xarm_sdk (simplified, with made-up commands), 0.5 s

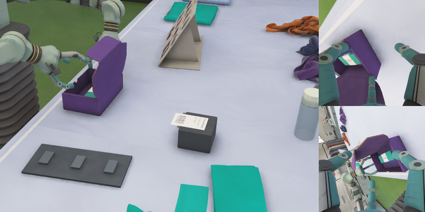R 546 -159 1006, 47 70 -54, -75 -1 -66, 100, tips 0 -58 147, 50 29 147, -50 29 147. L 531 147 871, 2 -41 -91, -4 91 -41, 115, tips 0 65 147, 57 -32 146, -57 -32 146. Base. Camera 1204 -1349 1656, -24 82 -51, 95 30 3
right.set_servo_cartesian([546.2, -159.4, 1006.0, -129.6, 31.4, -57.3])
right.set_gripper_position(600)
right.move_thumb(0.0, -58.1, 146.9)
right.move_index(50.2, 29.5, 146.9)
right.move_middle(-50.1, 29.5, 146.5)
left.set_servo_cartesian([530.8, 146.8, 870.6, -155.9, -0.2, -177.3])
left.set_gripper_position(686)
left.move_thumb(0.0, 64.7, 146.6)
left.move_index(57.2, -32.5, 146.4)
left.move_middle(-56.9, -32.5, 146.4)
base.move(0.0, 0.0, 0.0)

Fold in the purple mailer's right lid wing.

right.set_servo_cartesian([596.3, -179.5, 947.8, -168.3, 38.4, -84.1])
right.set_gripper_position(603)
right.move_thumb(0.0, -58.2, 146.9)
right.move_index(50.3, 29.6, 146.9)
right.move_middle(-50.0, 29.5, 146.6)
left.set_servo_cartesian([529.8, 146.7, 856.5, -157.9, 0.1, -177.9])
left.set_gripper_position(596)
left.move_thumb(0.0, 65.2, 146.2)
left.move_index(36.3, -15.5, 147.4)
left.move_middle(-44.2, -29.5, 147.7)
